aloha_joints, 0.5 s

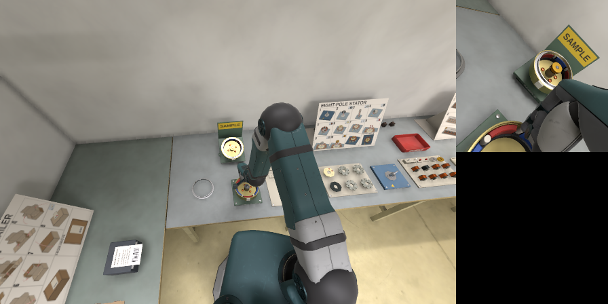R joints -28 59 120 -37 0, 467 230 880, 1 0 -100, 89 46 1, 0, tips 21 44 81, 18 47 124, 6 43 75. Torso joints 818. Base. Head 14 55. Camera 9 190 1759, 56 14 -82, 24 -97 0
[-0.482, 1.037, 2.093, -0.642, 0.000, 0.00, 0.021, 0.044, 0.081, 0.018, 0.047, 0.124, 0.006, 0.043, 0.075, 0.818, 0.000, 0.000, 0.000, 0.244, 0.959]

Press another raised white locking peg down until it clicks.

[-0.481, 1.069, 2.078, -0.653, -0.001, 0.00, 0.021, 0.044, 0.081, 0.018, 0.048, 0.125, 0.006, 0.043, 0.075, 0.817, 0.000, 0.000, 0.000, 0.243, 0.959]
